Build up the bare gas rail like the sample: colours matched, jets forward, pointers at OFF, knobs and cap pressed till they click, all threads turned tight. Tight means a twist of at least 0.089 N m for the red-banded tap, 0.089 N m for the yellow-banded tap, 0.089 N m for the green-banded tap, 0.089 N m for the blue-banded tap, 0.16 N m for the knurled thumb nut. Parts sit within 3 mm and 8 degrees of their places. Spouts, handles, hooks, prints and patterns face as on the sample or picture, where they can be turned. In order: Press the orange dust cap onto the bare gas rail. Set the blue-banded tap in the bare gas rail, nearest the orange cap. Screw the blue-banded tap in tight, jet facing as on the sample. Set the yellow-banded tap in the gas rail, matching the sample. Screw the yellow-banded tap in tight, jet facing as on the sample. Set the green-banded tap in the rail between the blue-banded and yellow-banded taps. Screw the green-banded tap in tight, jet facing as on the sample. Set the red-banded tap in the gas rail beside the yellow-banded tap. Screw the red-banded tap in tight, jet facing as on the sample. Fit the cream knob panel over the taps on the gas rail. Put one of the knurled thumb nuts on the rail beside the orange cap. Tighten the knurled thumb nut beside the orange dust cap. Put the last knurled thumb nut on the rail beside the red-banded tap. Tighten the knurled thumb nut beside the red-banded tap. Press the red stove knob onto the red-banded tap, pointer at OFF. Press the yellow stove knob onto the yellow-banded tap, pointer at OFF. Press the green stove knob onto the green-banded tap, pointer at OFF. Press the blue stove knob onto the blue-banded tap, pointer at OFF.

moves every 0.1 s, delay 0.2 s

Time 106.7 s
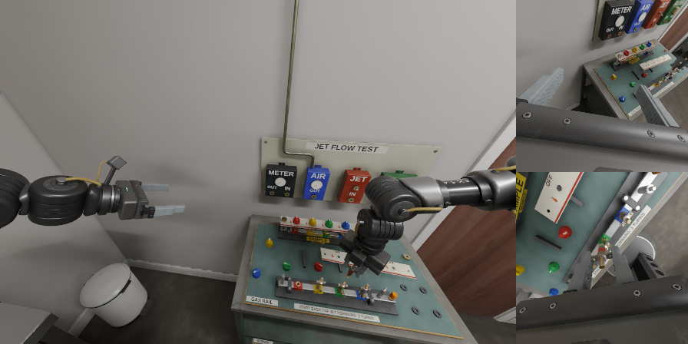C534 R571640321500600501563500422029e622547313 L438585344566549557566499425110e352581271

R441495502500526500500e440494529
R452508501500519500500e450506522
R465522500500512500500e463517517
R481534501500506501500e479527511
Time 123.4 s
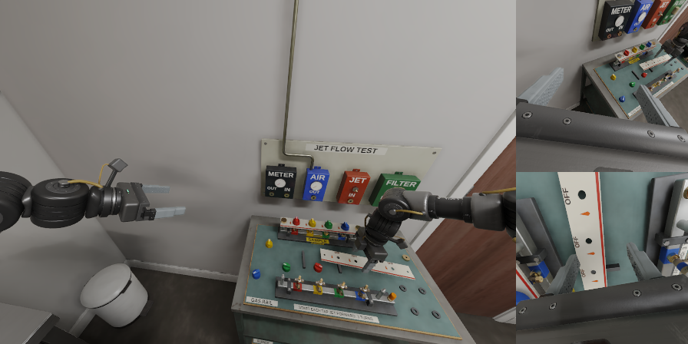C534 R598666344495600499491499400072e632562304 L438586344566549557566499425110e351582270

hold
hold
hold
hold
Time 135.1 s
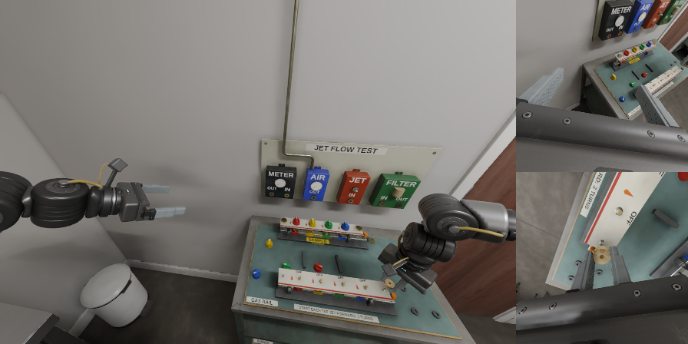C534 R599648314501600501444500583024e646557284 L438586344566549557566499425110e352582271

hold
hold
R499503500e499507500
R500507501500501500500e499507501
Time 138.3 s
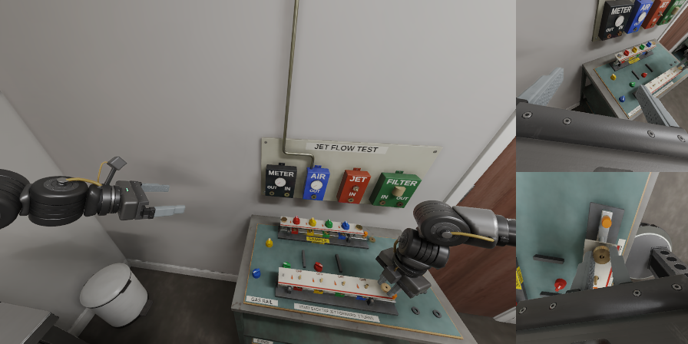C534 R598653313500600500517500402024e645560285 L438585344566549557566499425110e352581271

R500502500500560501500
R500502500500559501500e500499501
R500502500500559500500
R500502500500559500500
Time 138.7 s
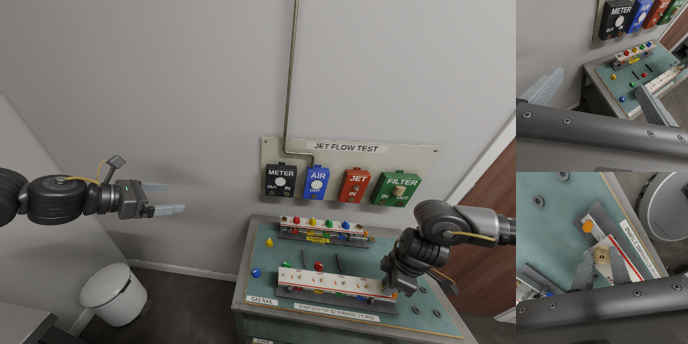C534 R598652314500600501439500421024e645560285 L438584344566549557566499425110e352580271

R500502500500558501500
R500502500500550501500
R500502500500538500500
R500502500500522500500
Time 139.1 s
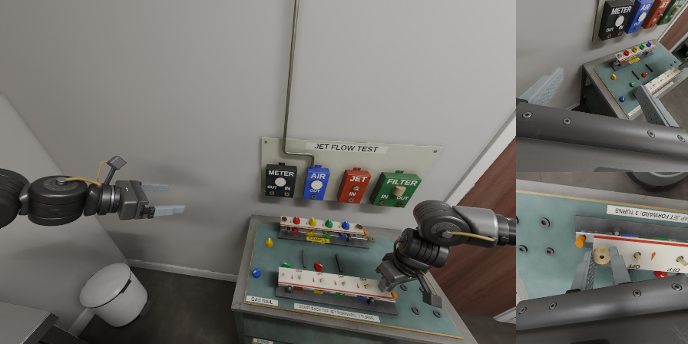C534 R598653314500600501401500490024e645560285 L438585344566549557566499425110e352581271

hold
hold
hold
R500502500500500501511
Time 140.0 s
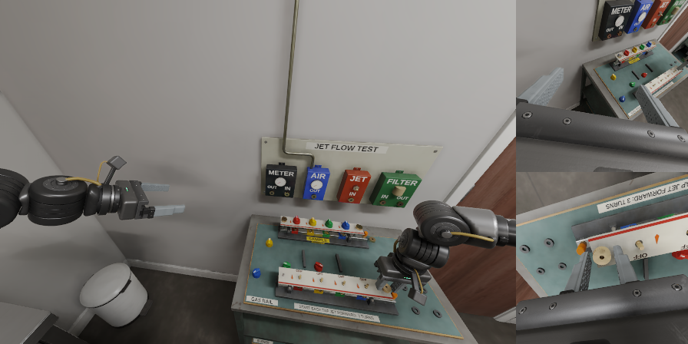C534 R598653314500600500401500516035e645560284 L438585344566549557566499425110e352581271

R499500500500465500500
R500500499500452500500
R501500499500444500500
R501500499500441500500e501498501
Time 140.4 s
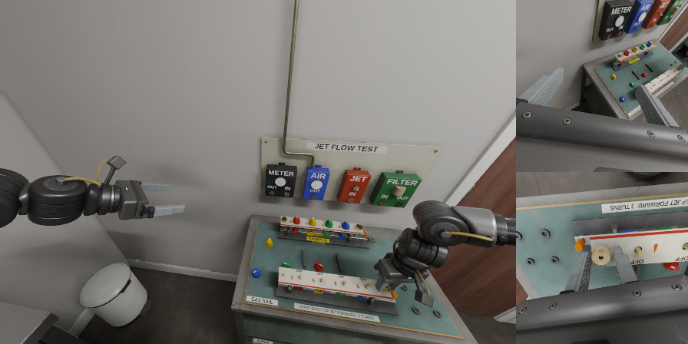C534 R598653314500600500400500491035e645560285 L438584344566549557566499425110e352581271

R500500499500441500500
R499499500501441500500
R500500500500441500500
R500500500500440500500e500499501
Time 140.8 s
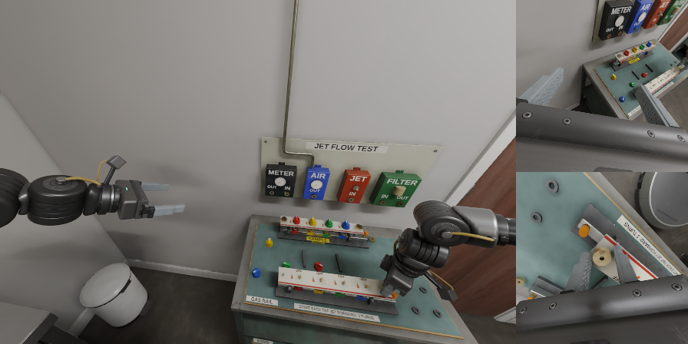C534 R598653313500600500430500428035e645559285 L438584344566549557566499425110e351581271

R500500500500441500500
R500500500500441500500
R500500499500441500500e500499501
R500500500500441500500
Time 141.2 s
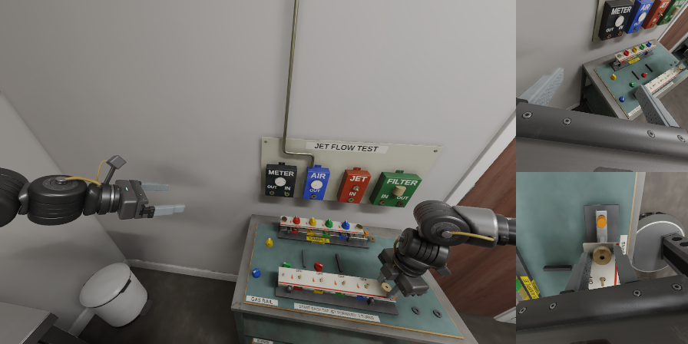C534 R598653313499600500507500400035e645559285 L438584344566549557566499425110e352581271

R500500500501441500500
R500500500501441500500
R500500499500440500500e501499501
R500500500500440500500
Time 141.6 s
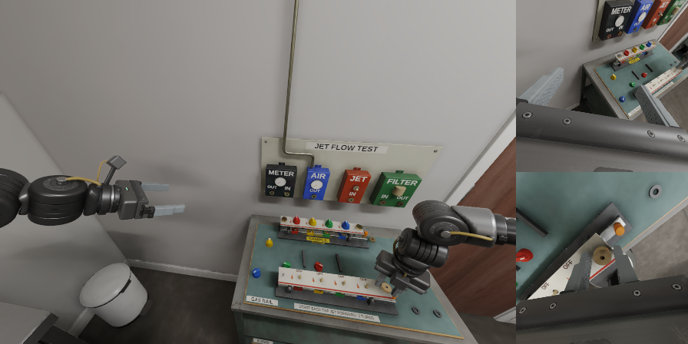C534 R598653313500600500584500446035e645559285 L438584344566549557566499425110e352581271

R500500501500441500500
R500500500500441500500e500499501
R500500499500441500500
R500500500500441500500
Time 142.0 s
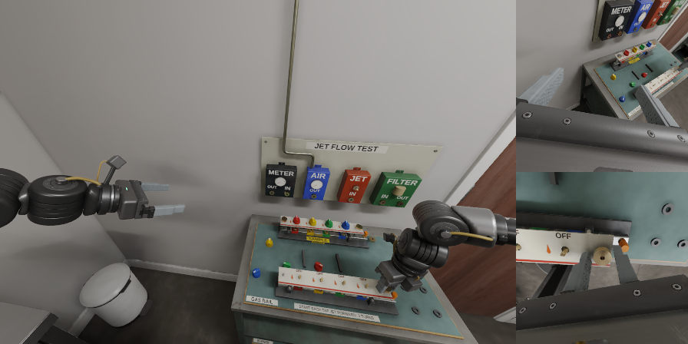C534 R598653313500600500599500516035e645559285 L438584344566549557566499425110e352581271

R501500500500441500500e500499501
R500500500500441500500
R500499500500441500500
R500500500500441500500
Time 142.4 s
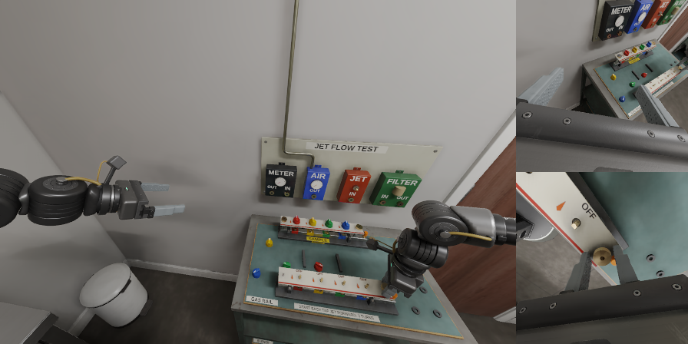C534 R598653313500600500554500584035e645559286 L438584344566549557566499425110e352581271

R500500500500447500500e500499501
R500500500500456500500
R500499500500470500485
R500500500500486500500
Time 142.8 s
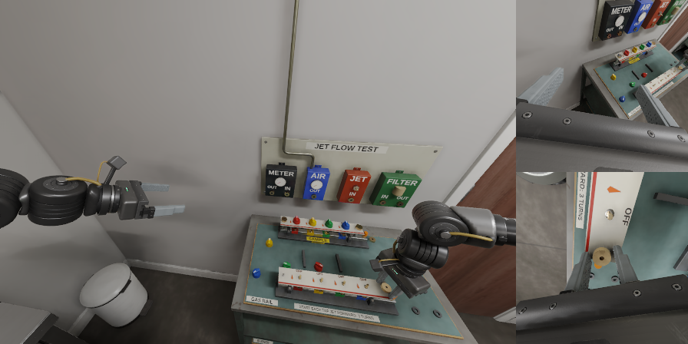C534 R598653313501600500466500594035e645559285 L438585344566549557566499425110e352581271

hold
hold
R500500500
hold
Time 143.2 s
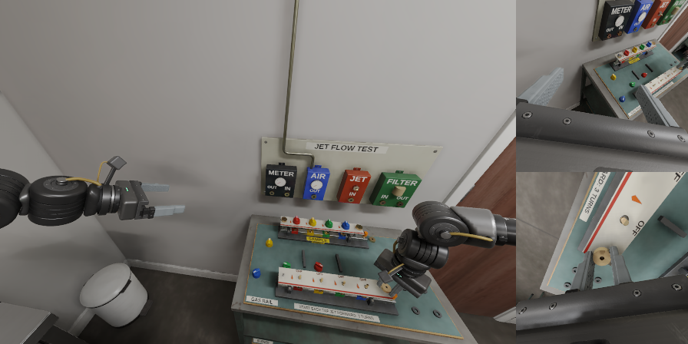C534 R598653313501600500442500581024e645559285 L438585344566549557566499425110e352581271

R500500500500507500494
R500500500500520500500
R500500500500535500500
R500500500500548500500e500498501 Le500501500
R500500500500556500500
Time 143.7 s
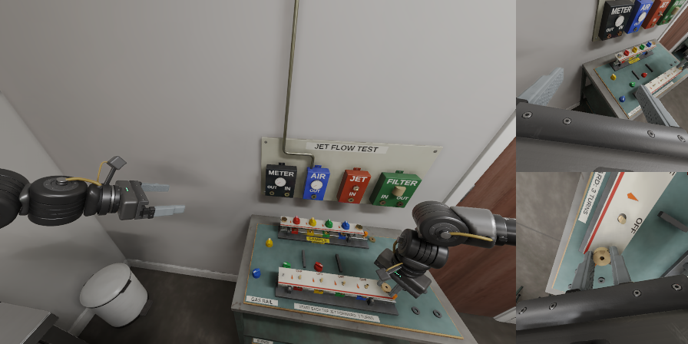C534 R598653313501600500452500588024e645559285 L438585344566549557566499425110e352581271

R500500500500559500500
R500500500500560500500
R500500500500559500500e500499500 Le500501500
R500500500500559500500
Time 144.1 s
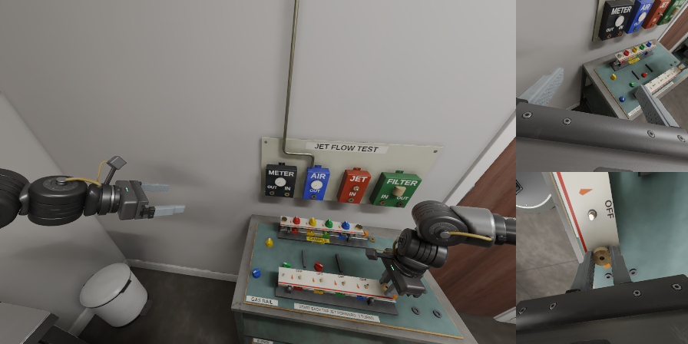C534 R598653313501600500524500597024e645559286 L438585344566549557566499425110e352581271

R500500500500560500500
R500500500500560500500
R500500500500559500500e501499500
R500500500500559500500
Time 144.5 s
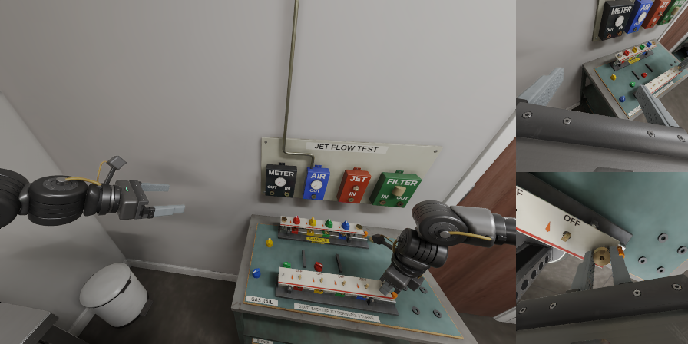C534 R598653313500600499583500556024e645559285 L438585344566549557566499425110e352581271

R500500500500559500500
R500500500500559500500
R500500500500559500500e500499501
R499500500500559500500
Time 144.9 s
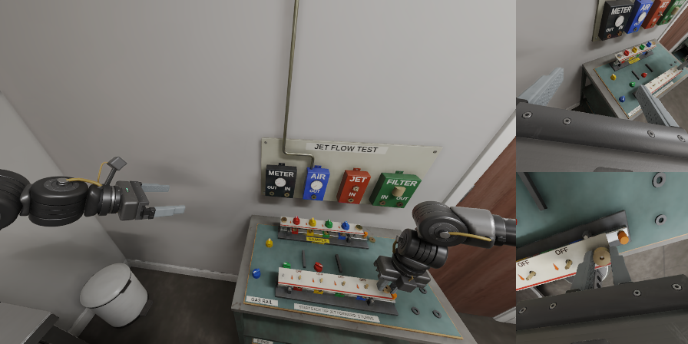C534 R598654313500600499594500466024e645560285 L438585344566549557566499425110e352581271

R499500500500559500500
R499500500500560500500
R499500500500559500500
R499500500500559500500e500498501 Le499500500
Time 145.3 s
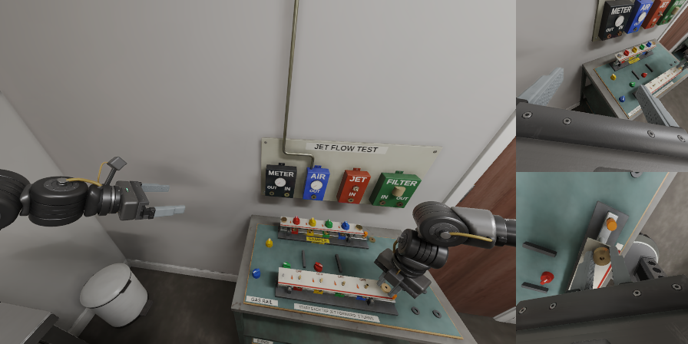C534 R598654313500600500547500412024e645560285 L438585344566549557566499425110e352581271

R499500500500559500500
R500500500500559500500
R500500500500559500500
R500500500500559500500
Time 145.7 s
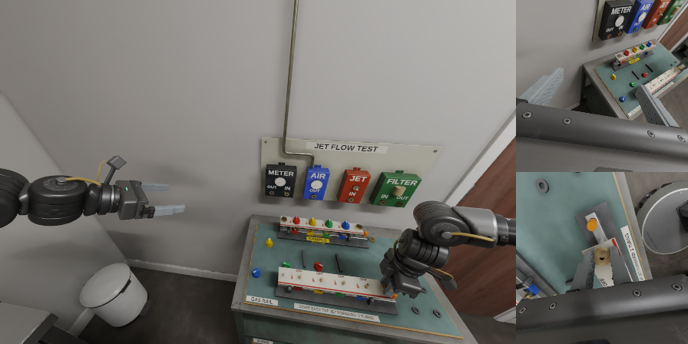C534 R598653313500600500457500410024e645559285 L438584344566549558566499425110e351581271

R500500500500559500500e500499502
R500500500500553500500
R500500500500544500500
R500500500500530500500
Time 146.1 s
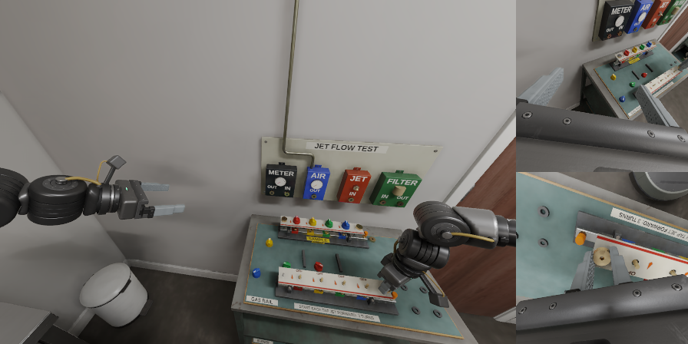C534 R598653313500600500407500462024e645560285 L438584344566549557566499425110e352581271

R500500500500514500500
R500500500500504500500
hold
hold
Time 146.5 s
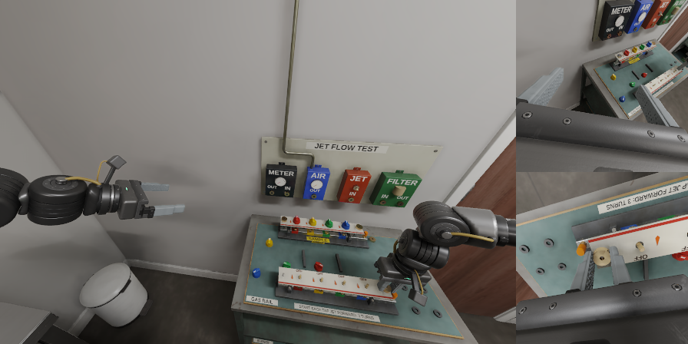C534 R598653313500600500401500516024e645560285 L438584344566549557566499425110e352580271

R500500500500500500511
hold
hold
hold
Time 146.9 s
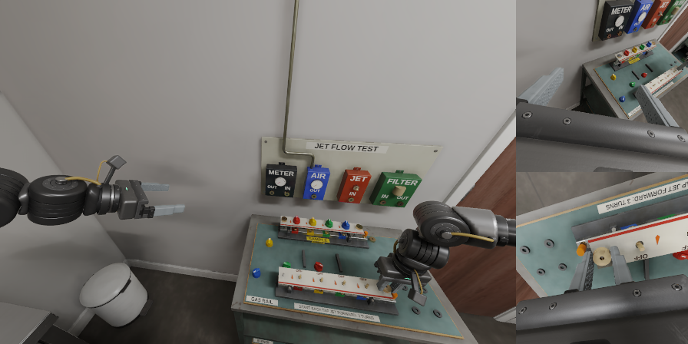C534 R598653313500600500401500517033e645560285 L438584344566549557566499425110e352580271

R500500500500493500500
R500500500500480500500
R500500500500464500500
R500500500500452500500e501497501
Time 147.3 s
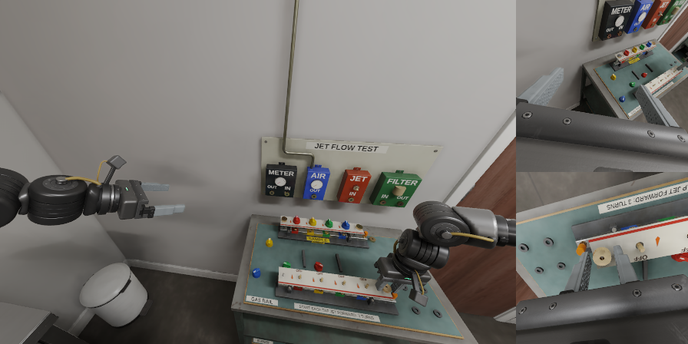C534 R598653313500600500401500510035e645560285 L438584344566549557566499425110e352580271

R500500499500444500500
R499499500500441500500
R500500499500441500500
R500500500500442500500
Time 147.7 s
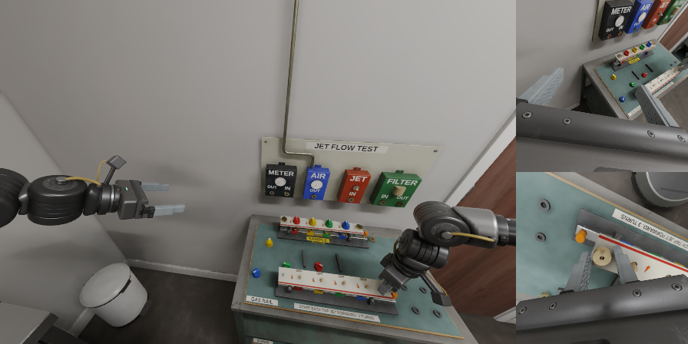C534 R598653313500600500417500444035e645559285 L438584344566549557566499425110e352581271

R500500500500441500500e499498502
R500500500500440500500
R500500500500440500500
R500500500500441500500
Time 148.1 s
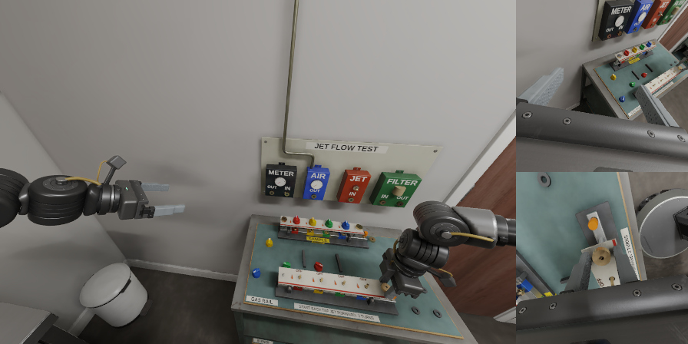C534 R598654313499600500486500401035e645560285 L438584344566549557566499425110e351581271

R500499500501441500500e500498501
R500500500501442500500
R500500500500441500500
R500500500500440500500
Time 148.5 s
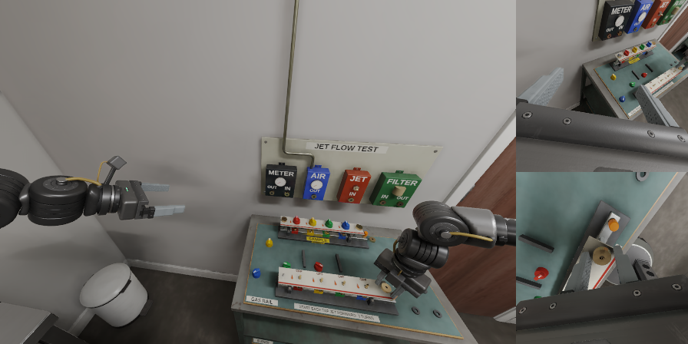C534 R598654313500600500555500417035e645560285 L438585344566549557566499425110e352581271

R500500500500441500500
R500500499500441500500e500498502
R500499500500441500500
R500499500500441500500
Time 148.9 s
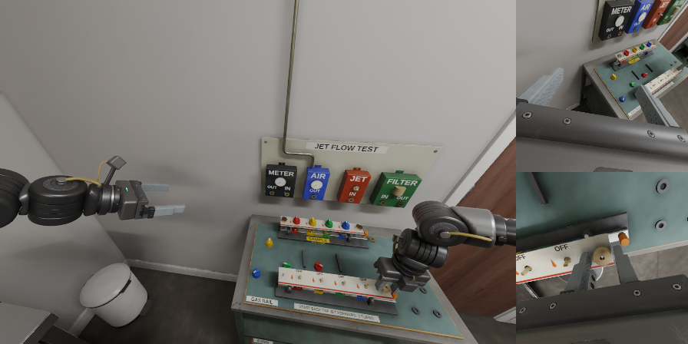C534 R598654313500600499600500496035e645560285 L438585344566549557566499425110e352581271

R500500500500440500500
R500500500500440500500e500499501
R500500500500441500500
R500500500500441500500
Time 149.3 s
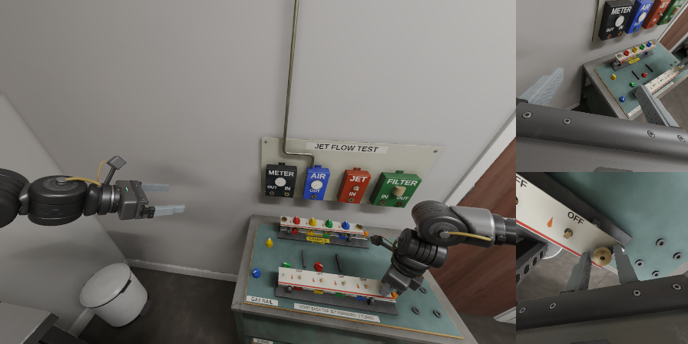C534 R598653313500600500577500563035e645560286 L438585344566549557566499425110e352581271

R500500500500441500500e500499500
R500500500500440500500
R500500500500446500500
R500500499500455500500
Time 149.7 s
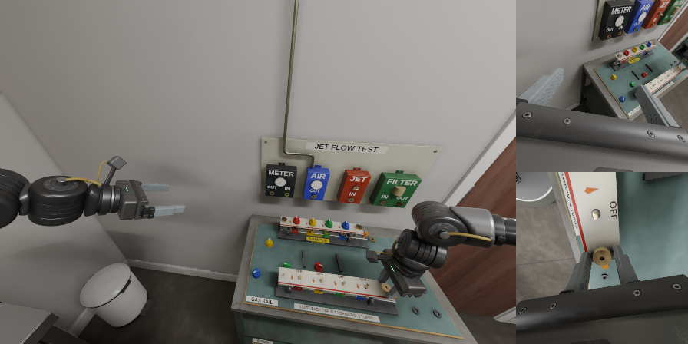C534 R598654313501600500495500600035e645560286 L438585344566549557566499425110e352581271

R500500499500470500485
R500500500500486500500
hold
hold
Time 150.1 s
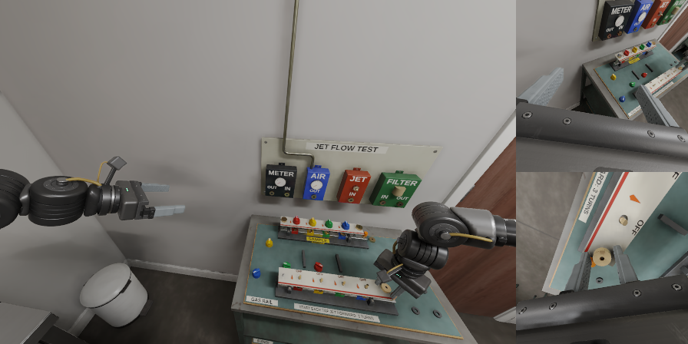C534 R598654313501600501443500582035e645560285 L438585344566549557566499425110e351581271

hold
hold
R500500500500507500494
R500500500500520500500e499497501 Le500500501
R500500500500535500500
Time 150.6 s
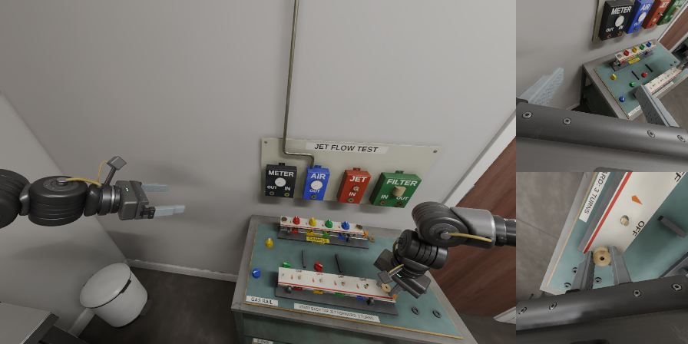C534 R598654313501600500442500582024e645560285 L438585344566549557566499425110e351581271

R500500500500548500500
R500500500500556500500
R500500500500559500500
R500500500500559500500e500498500 Le500499500
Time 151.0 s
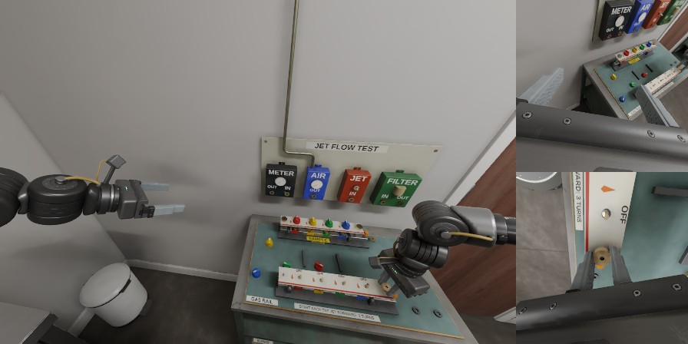C534 R598653313501600500493500600024e645559286 L438584344566549557566499425110e351580271

R500500500500560501500
R500500500500560500500
R500500499500559500500
R500500499500559500500e501499500
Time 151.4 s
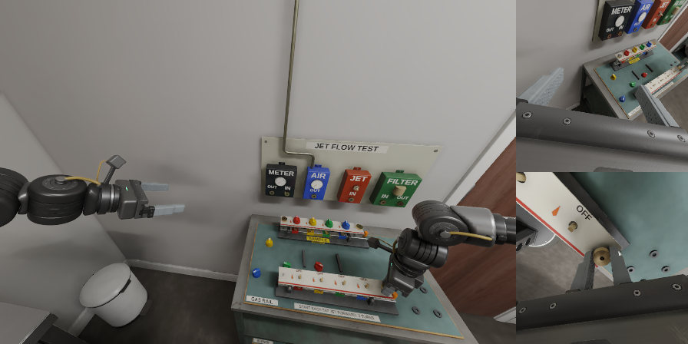C534 R598653313501600500562500579024e645559286 L438584344566549557566499425110e351580271

R500500499500559500500
R500500499500559500500
R500500499500559500500
R499500499500559500500e500499499 Le500500501
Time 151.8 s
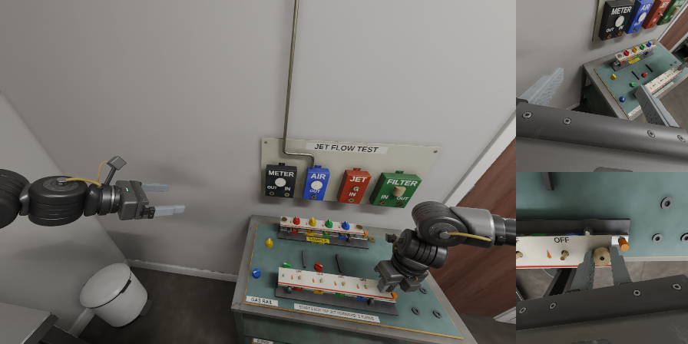C534 R598654313500600500600500508024e645560285 L438585344566549557566499425110e351580271

R499500499500560500500
R499500500500559500500
R499500500500558500500
R499500500500559500500e501499500
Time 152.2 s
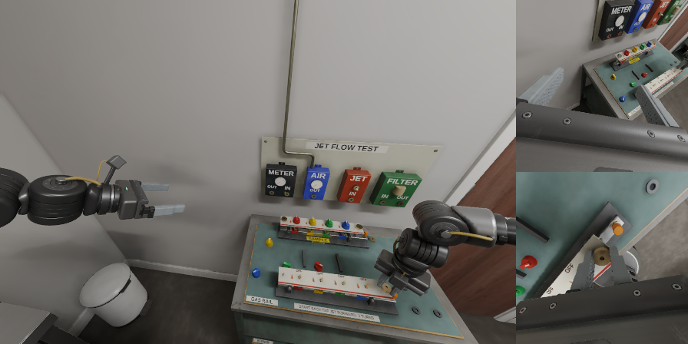C534 R598653313500600500572500431024e645559285 L438584344566549557566499425110e351580271

R499500500500559500500 Le501502501
R499500500500559500500
R499500500500559500500e501500500
R499500500500560500500
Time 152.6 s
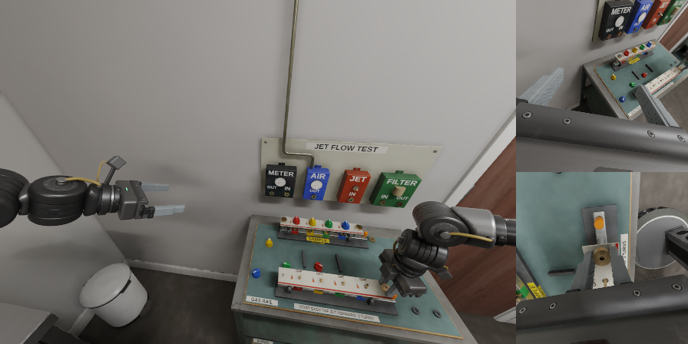C534 R598654313500600500497500400024e645560285 L438584344566549558566499425110e351580271

R499500500500559500500
R499500500500559500500
R499500500500559500500e500499501
R500500500500554500500
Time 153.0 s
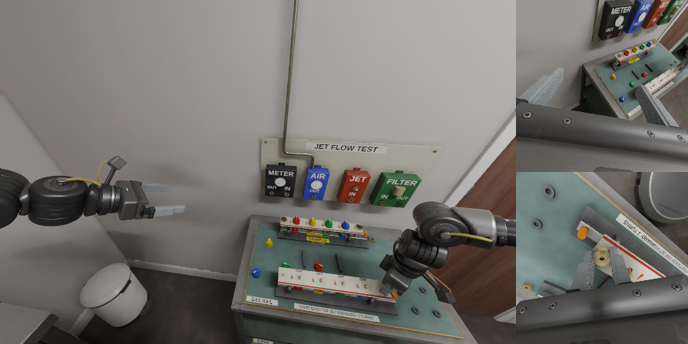C534 R598654313500600500418500443024e645560285 L438585344566549557566499425110e351581271

R500500500500544500500
R500500500500530500500
R500500500500515500500
hold
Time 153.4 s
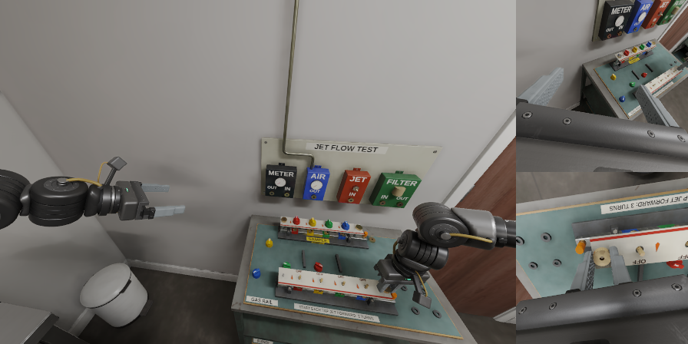C534 R598654313500600500400500510024e645561285 L438585344566549557566499425110e351581271

hold
R500500500500499500511
hold
hold
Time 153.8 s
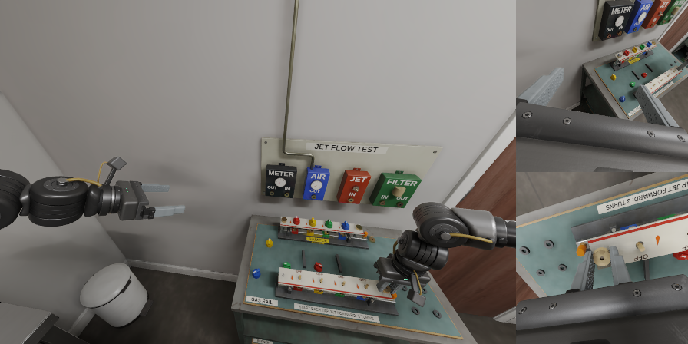C534 R598654313500600500401500517024e645561285 L438585344566549557566499425110e351581271

hold
R500499500500498500500
R500499500500487500500
R500500500500473500500
R500500500500458500500e500498502
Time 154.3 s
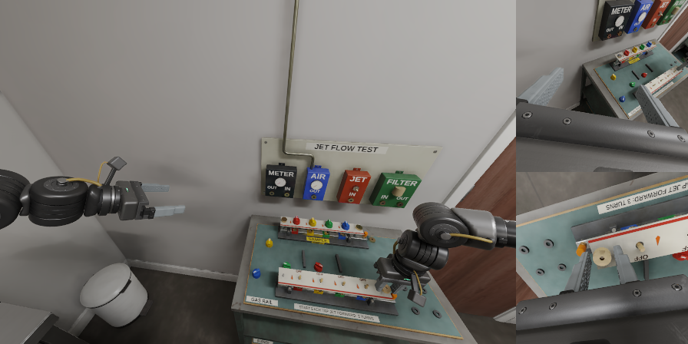C534 R598654313500600500401500515035e645561285 L438585344566549557566499425110e351581271

R500500500500447500500
R499500500500442500500
R500500499500441500500
R500500500501441500500e500498501
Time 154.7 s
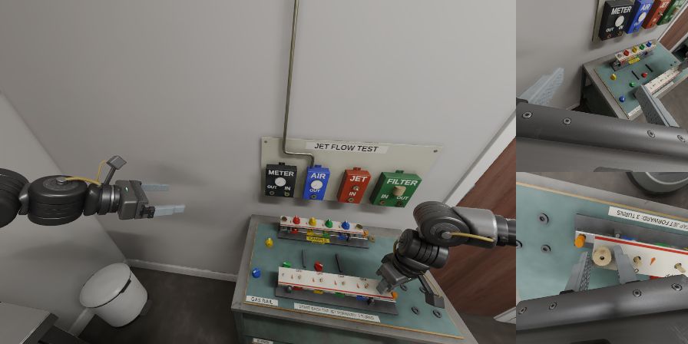C534 R598654313500600500404500473035e645560285 L438584344566549557566499425110e351581271

R500500500501441500500
R500500500500441500500
R500500500500441500500
R500500500500441500500
